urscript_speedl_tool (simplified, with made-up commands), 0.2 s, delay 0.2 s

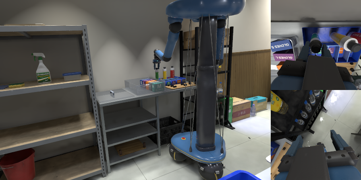R 1003 180 2024, 18 91 38, 90 0 -43, 94. L 270 218 2184, -3 99 17, 98 0 22, 42. Base. Camera 1234, -2 22 98, 100 7 0

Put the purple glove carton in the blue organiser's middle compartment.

right: speedl(in_tool([0.000, 0.000, 0.000, 0.00, 0.00, 0.00]), a=5)
right: rq_move(0)
left: speedl(in_tool([0.003, 0.001, -0.036, 0.00, 0.00, 0.00]), a=5)
left: rq_move(142)
set_base([0.000, 0.000, 0.00])
